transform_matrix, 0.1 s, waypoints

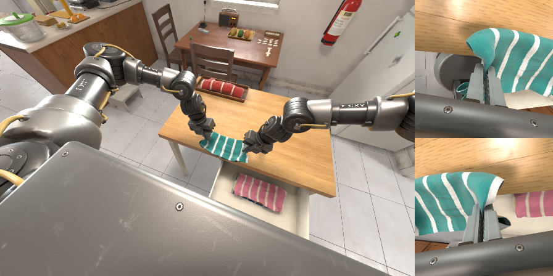R 457 -29 946, 1 31 -95, 0 -95 -31, 4. L 454 161 946, 0 -31 -95, 0 -95 31, 4. Base. Camera 109 26 1522, 50 20 -84, 37 -93 0
right matrix: 1.000 0.005 0.006 0.457 0.002 -0.952 0.307 -0.029 0.008 -0.307 -0.952 0.946; gripper: 0.004
left matrix: 1.000 0.004 0.004 0.454 0.006 -0.951 -0.309 0.161 0.003 0.309 -0.951 0.946; gripper: 0.004
base: 0.000 0.000 0.000

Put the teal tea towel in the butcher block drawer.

right matrix: 1.000 0.003 0.001 0.462 0.002 -0.952 0.305 -0.029 0.002 -0.305 -0.952 0.945; gripper: 0.003
left matrix: 1.000 0.006 0.000 0.458 0.005 -0.955 -0.296 0.161 -0.002 0.296 -0.955 0.945; gripper: 0.000
